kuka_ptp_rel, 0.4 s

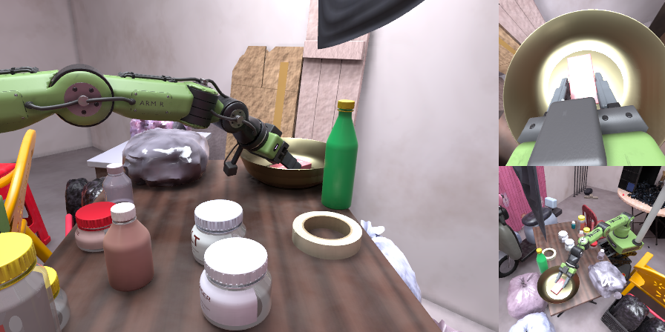R joints -23 78 2 32 -10 21 -7, 681 344 735, 61 46 -64, 60 -80 0, 49. Torso joints 22. Camera 567 -435 1014, 3 94 -34, 100 -3 1

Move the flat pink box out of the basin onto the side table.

PTP_REL {A1 0.25, A2 -9.92, A3 -0.90, A4 9.47, A5 0.45, A6 -0.16, A7 1.23}
GRIP(46.4)
